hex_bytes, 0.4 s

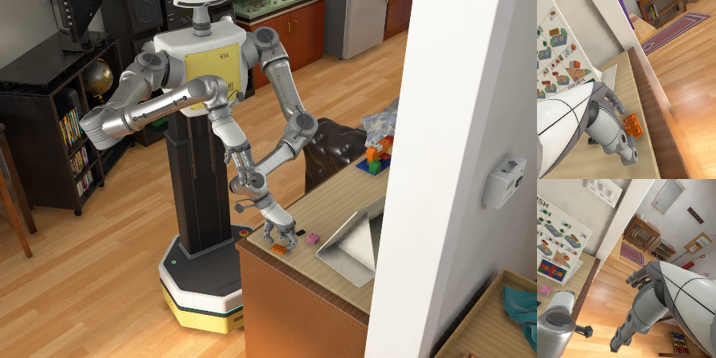R -94 830 1256, 0 100 0, 53 0 -85, 104, tips 9 -10 133, 25 112 135, 7 113 135, -11 113 131. L 19 1158 1299, 0 100 0, -87 0 49, 30, tips 14 -19 122, 17 -82 123, 7 -47 80, -11 -43 71. Base. Camera 1187, -1 57 82, 100 2 0

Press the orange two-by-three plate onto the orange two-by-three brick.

8008008008008008000008008008008008008008008008008008008008037FE847800800800B6A800800800800800800800800800800800800800800800
